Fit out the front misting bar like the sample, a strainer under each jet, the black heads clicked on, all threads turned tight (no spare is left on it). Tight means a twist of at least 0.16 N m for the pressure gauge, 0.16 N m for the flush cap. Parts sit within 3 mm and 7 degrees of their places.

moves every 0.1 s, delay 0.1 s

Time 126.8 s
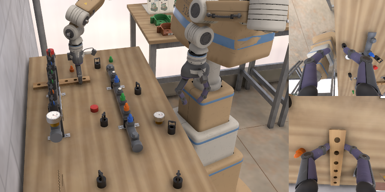C535 R431705592500600500526500403034t500474645i500525646e468608624 L543664492500600499403499475035t500526646i500474647e579575458

hold
Rt500512497i500481494
Rt500504499i500493498
Rt500499500i500501500
R501499502t500497500i500503500
Rt500495500i500505500
Rt500493500i500507500
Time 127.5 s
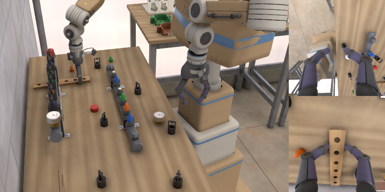C535 R430705592500600500526500403039t500472646i500527646e468609624 L543664492500600499403499475035t500526646i500474647e579575458

R502498501t500495500
Ri500503500
R502497501
R502489501
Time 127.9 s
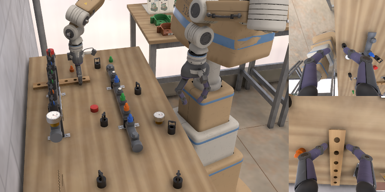C535 R430705592500600500526500403050t500466646i500533646e468608624 L543664492500600499403499475035t500526646i500474647e579575458

R501480503500498500500
R498475508500488500500
R495476514500478500500
R493483518500470500500e497491509
